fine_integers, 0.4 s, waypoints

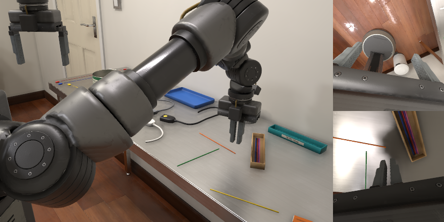R 536 -576 65, 0 0 -100, -42 -91 0, 9. L 453 -59 308, 0 0 -100, 0 -100 0, 110. Camera -246 -455 484, 91 10 -40, 11 -99 0
53628,-57595,6530,30676,-6692,51,901,45328,-5867,30799,-31414,7,16,11000

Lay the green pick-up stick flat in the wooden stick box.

50825,-45612,4948,28718,-12762,-113,950,45357,-5863,30789,-31420,8,2,11000
